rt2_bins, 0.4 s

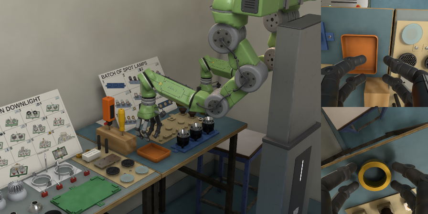R 505 -279 23, -1 0 -100, -94 34 1, 58, tips 18 -37 147, 18 37 146, -18 37 147, -18 -37 147. L 391 281 115, 0 0 -100, 0 100 0, 28, tips 18 22 147, 18 -22 146, -18 -22 146, -18 22 147. Base. Camera -807 1560 995, 61 -69 -39, -75 -66 0

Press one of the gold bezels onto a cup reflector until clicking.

0 128 128 127 128 128 128 150 128 133 128 128 123 128 128 122 128 128 133 128 128 128 128 128 128 128 198 128 128 128 128 128 128 128 128 128 128 128 128 128 128 128
